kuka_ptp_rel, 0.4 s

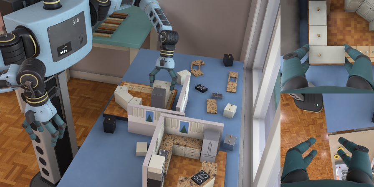R joints 88 96 -76 133 98 -98 28, 327 -350 227, 0 0 -100, 99 16 0, 56, tips 19 -36 131, 19 36 131, -19 36 131, -19 -36 131. L joints 64 88 -88 120 -84 52 -140, 379 283 63, 11 -40 -91, -96 -27 0, 76, tips 19 45 131, 19 -47 131, -19 -46 131, -19 46 132. Torso joints 703. Base. Camera 950 -786 894, -44 68 -59, 84 54 0

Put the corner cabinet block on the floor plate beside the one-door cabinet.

R: GRIP(56.1)
L: PTP_REL {A1 -0.09, A2 -0.03, A3 -0.03, A4 -0.07, A5 -0.01, A6 -0.10, A7 -0.07}
L: GRIP(80.0)
L: SET_thumb({thumb_x 0.1, thumb_y 26.6, thumb_z 2.0})
L: SET_index({index_x 0.0, index_y -38.0, index_z 4.3})
L: SET_middle({middle_x 0.0, middle_y -36.9, middle_z 4.3})
L: SET_ring({ring_x 0.0, ring_y 36.1, ring_z 4.3})
